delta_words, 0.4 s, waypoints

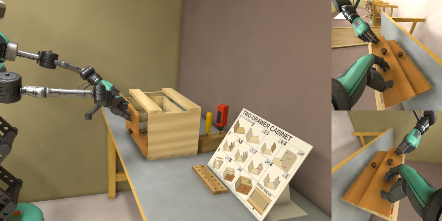R -147 457 1340, 72 65 26, -34 0 94, 34, tips 15 22 124, 24 71 125, 6 71 125, -10 40 66, -21 39 59. L -225 456 1565, 72 64 26, -34 0 94, 34, tips 15 -22 124, 23 -71 126, 6 -71 125, -10 -40 66, -21 -39 60. Base. Camera 646, 2 30 95, 100 -5 0

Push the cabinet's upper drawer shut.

R right 33 down 2 away 12 tipaway 0 open 1t500500500i500500500m500501500r500500500l500500500 L right 34 away 12 tipaway 0 open 1t500500500i500500500m500500500r500500500l500500500 B500500500
